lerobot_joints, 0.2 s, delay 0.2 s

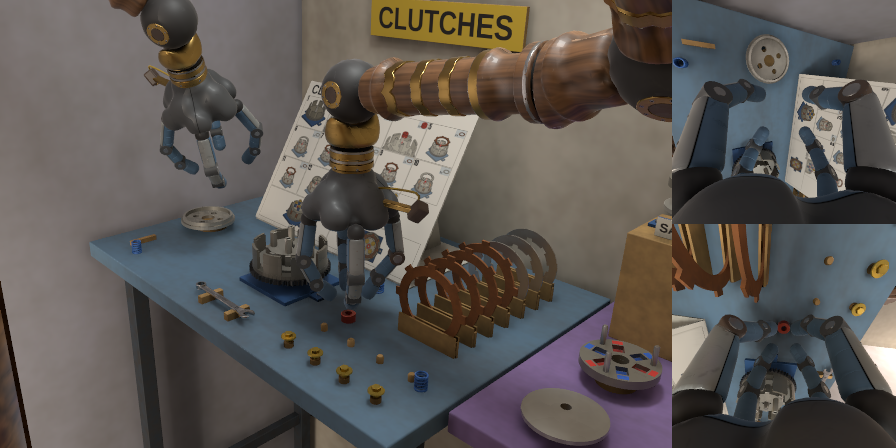R joints 17 58 -99 86 58 -80 -53, 597 68 873, 0 0 -100, -60 80 0, 34, tips 0 -27 179, 27 0 179, 0 27 178, -26 0 179. L joints 56 94 -130 106 44 -44 -66, 723 411 980, 46 11 -88, 69 58 43, 77, tips 0 48 179, 48 0 179, 0 -49 179, -49 0 179. Torso joints 515. Base. Camera -146 -354 1307, 80 48 -36, 52 -86 1
{"right_j1.pos": 17.1, "right_j2.pos": 57.8, "right_j3.pos": -99.0, "right_j4.pos": 86.3, "right_j5.pos": 57.7, "right_j6.pos": -80.5, "right_j7.pos": -52.6, "right_grip.pos": 17, "right_thumb_x.pos": 0.0, "right_thumb_y.pos": -26.6, "right_thumb_z.pos": 178.7, "right_index_x.pos": 26.8, "right_index_y.pos": 0.1, "right_index_z.pos": 178.7, "right_middle_x.pos": -0.1, "right_middle_y.pos": 27.0, "right_middle_z.pos": 178.5, "right_ring_x.pos": -26.4, "right_ring_y.pos": 0.1, "right_ring_z.pos": 178.5, "left_j1.pos": 55.9, "left_j2.pos": 94.4, "left_j3.pos": -130.1, "left_j4.pos": 105.6, "left_j5.pos": 44.5, "left_j6.pos": -44.1, "left_j7.pos": -65.6, "left_grip.pos": 39, "left_thumb_x.pos": 0.0, "left_thumb_y.pos": 48.1, "left_thumb_z.pos": 178.8, "left_index_x.pos": 48.2, "left_index_y.pos": 0.2, "left_index_z.pos": 179.0, "left_middle_x.pos": 0.1, "left_middle_y.pos": -48.7, "left_middle_z.pos": 179.3, "left_ring_x.pos": -48.6, "left_ring_y.pos": 0.4, "left_ring_z.pos": 179.1, "t1.pos": 514.8, "forward.pos": 0.0, "left.pos": 0.0, "turn_left.pos": 0.0}

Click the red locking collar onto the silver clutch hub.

{"right_j1.pos": 17.0, "right_j2.pos": 57.0, "right_j3.pos": -99.4, "right_j4.pos": 85.2, "right_j5.pos": 57.0, "right_j6.pos": -79.5, "right_j7.pos": -53.2, "right_grip.pos": 17, "right_thumb_x.pos": 0.0, "right_thumb_y.pos": -26.3, "right_thumb_z.pos": 178.7, "right_index_x.pos": 26.2, "right_index_y.pos": 0.0, "right_index_z.pos": 178.9, "right_middle_x.pos": -0.1, "right_middle_y.pos": 27.1, "right_middle_z.pos": 178.4, "right_ring_x.pos": -26.1, "right_ring_y.pos": 0.1, "right_ring_z.pos": 178.3, "left_j1.pos": 55.9, "left_j2.pos": 94.5, "left_j3.pos": -130.1, "left_j4.pos": 105.6, "left_j5.pos": 44.5, "left_j6.pos": -44.1, "left_j7.pos": -65.6, "left_grip.pos": 39, "left_thumb_x.pos": 0.0, "left_thumb_y.pos": 47.6, "left_thumb_z.pos": 178.9, "left_index_x.pos": 48.1, "left_index_y.pos": 0.2, "left_index_z.pos": 178.9, "left_middle_x.pos": 0.1, "left_middle_y.pos": -48.6, "left_middle_z.pos": 179.3, "left_ring_x.pos": -48.5, "left_ring_y.pos": 0.4, "left_ring_z.pos": 179.2, "t1.pos": 514.7, "forward.pos": 0.0, "left.pos": 0.0, "turn_left.pos": 0.0}
